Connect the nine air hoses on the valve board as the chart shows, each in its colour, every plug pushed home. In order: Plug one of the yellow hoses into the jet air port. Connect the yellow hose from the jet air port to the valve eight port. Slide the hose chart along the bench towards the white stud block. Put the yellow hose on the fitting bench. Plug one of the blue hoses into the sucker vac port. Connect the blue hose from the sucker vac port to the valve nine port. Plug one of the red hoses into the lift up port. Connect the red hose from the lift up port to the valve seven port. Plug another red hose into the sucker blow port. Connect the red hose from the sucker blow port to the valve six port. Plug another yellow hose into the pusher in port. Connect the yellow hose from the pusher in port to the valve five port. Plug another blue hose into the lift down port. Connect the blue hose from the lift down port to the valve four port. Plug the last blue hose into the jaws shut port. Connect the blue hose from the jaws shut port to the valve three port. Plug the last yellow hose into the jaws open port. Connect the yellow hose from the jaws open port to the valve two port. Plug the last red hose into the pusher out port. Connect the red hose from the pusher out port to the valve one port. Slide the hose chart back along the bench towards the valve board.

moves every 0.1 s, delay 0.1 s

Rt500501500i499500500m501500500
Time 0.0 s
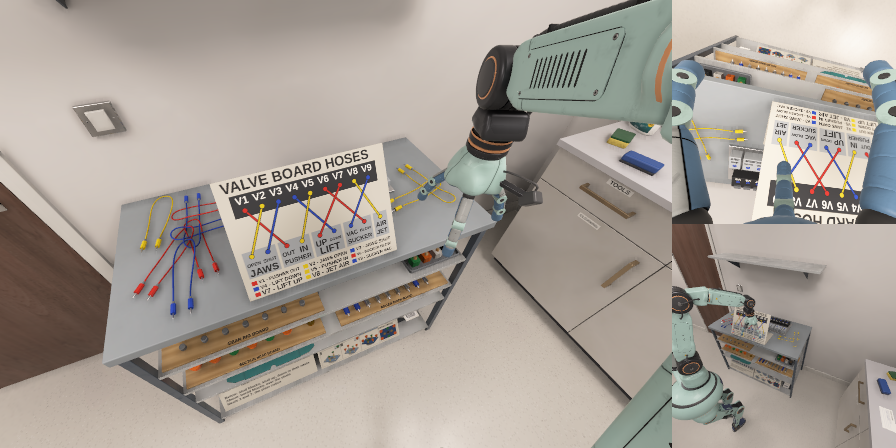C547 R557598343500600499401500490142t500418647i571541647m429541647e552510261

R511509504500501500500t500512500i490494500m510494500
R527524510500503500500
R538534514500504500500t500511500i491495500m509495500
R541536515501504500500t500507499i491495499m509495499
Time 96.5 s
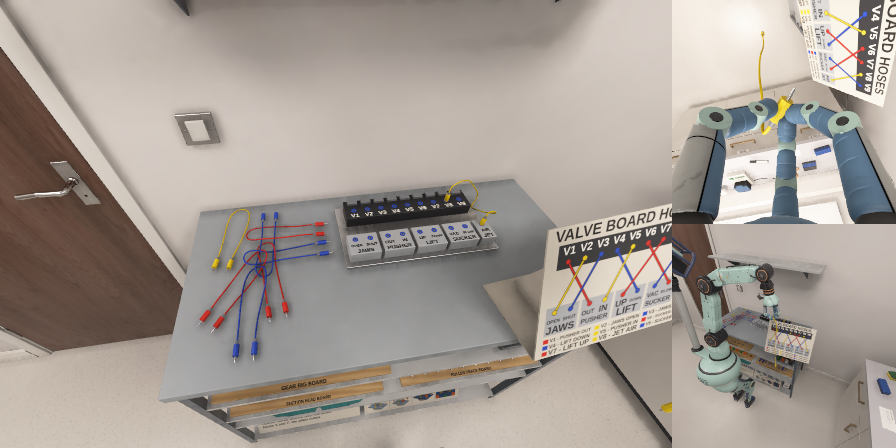C547 R649548285513599508555486582006t500485646i506506644m495506644e561508251

hold
hold
hold
hold
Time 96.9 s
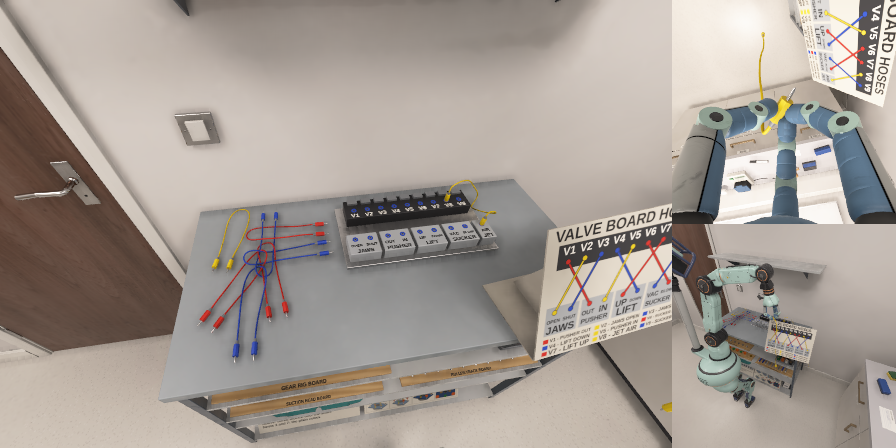C547 R649548285513599508555486582006t500485646i506506644m495506644e561508251

hold
hold
hold
hold
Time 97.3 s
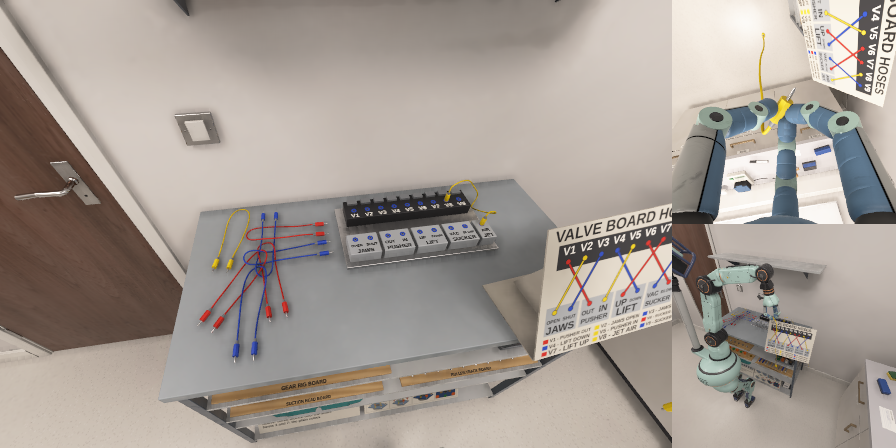C547 R649548285513599508555486582006t500485646i506506644m495506644e561508251

hold
hold
hold
hold
hold
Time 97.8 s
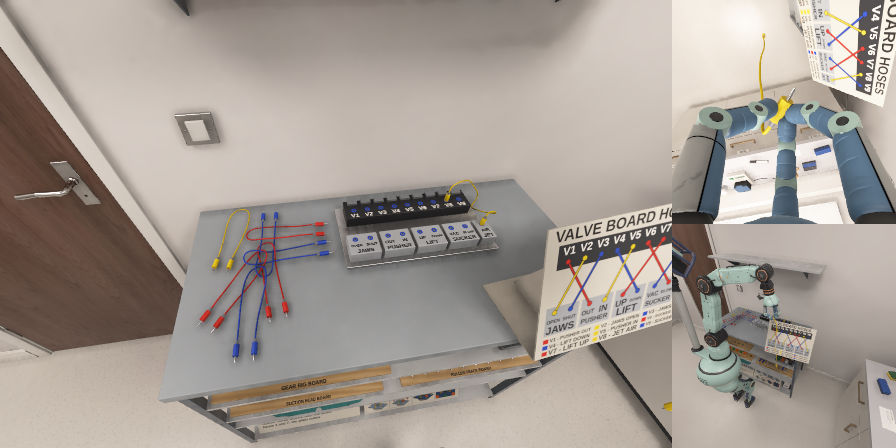C547 R649548285513599508555486582006t500485646i506506644m495506644e561508251

hold
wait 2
R484500502498495503500
R466500505495489506500
R454500506494488508500
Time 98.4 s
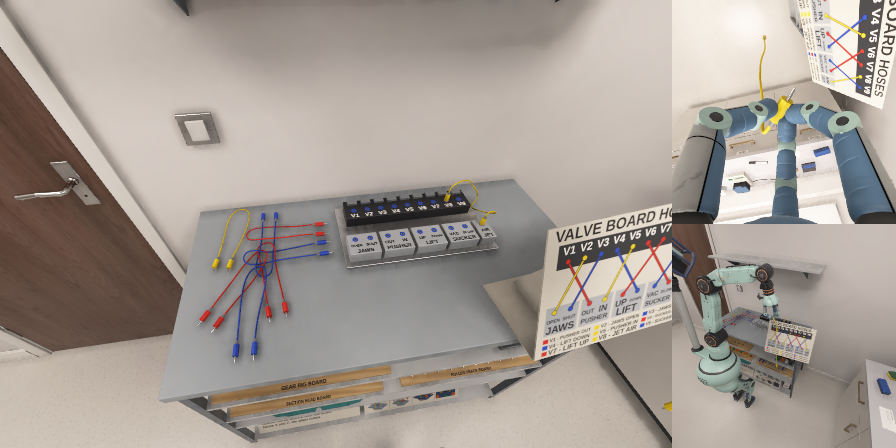C547 R646548285511599507553488584006t500485646i506506644m495506644e560508251

R448500507494490509500
R446500507493491509500
R445500508492491509500
R445500508492491509500
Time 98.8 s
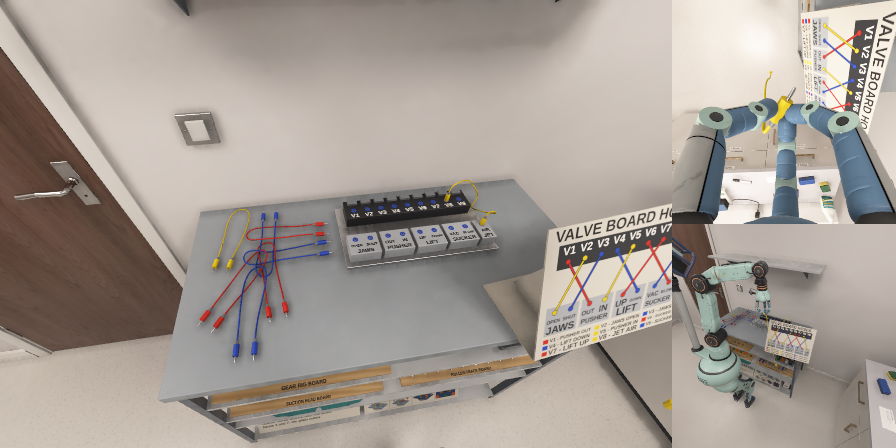C547 R625548288499600499540502592006t500485646i506506644m495506644e551507248

R446500507492491508500
R446500508493491506500
R445500510494491504500
R446500515496491501500
